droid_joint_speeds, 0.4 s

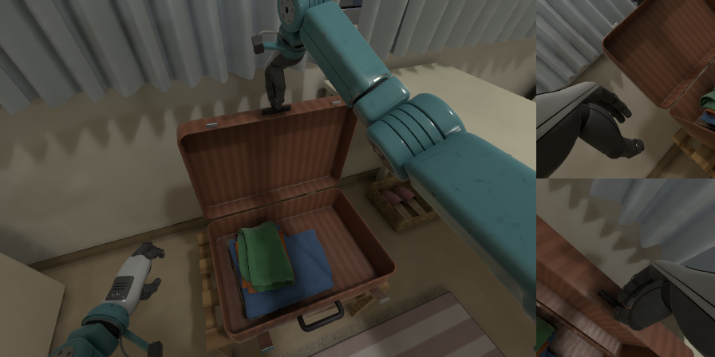R joints 98 9 -36 51 35 -93 17, 744 -169 880, -17 -1 -98, 98 7 -18, 10, tips 16 37 122, 21 61 124, 4 63 124. L joints 20 51 -49 130 -31 -52 73, 492 178 652, 49 -9 -87, -85 17 -50, 42, tips 15 -18 124, 21 -75 126, 4 -75 126. Torso joints 115. Base. Head -14 47. Camera 239 -19 1163, 66 -17 -73, -24 -97 0

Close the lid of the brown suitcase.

[-0.01, 0.00, 0.00, 0.01, 0.00, 0.01, 0.00, 0.79, -0.003, -0.034, 0.010, 0.001, 0.017, 0.006, 0.000, 0.008, 0.005, 0.00, 0.00, 0.00, 0.00, 0.00, 0.00, 0.00, 0.56, 0.000, 0.000, 0.000, 0.000, 0.000, 0.000, 0.000, 0.000, 0.000, 0.000, 0.000, 0.000, 0.000, 0.00, 0.00]
